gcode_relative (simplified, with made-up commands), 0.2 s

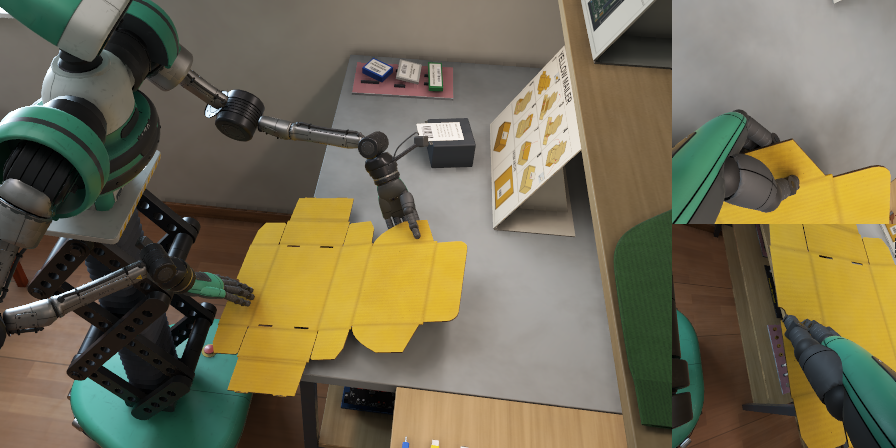R 217 -134 798, -6 -16 -99, 68 71 -16, 31, tips 55 104 74, 27 143 97, 4 155 99, -17 144 97, -39 121 88. L 654 69 892, 40 -87 -27, -21 -38 90, 1, tips 15 -36 124, 21 -51 125, 4 -53 125, -13 -51 122, -28 -60 109. Base. Camera 646 -1051 2000, -11 71 -70, 99 14 -1

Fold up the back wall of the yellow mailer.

T1 G91 G1 X8.3 Y1.4 Z17.8 A-0.1 B0.1 C-0.5 S30.0
T1 M100 (little) 0.8 -1.7 2.2
T2 G91 G1 X-0.1 Y8.7 Z0.9 A0.2 B-1.5 C1.1 S0.0
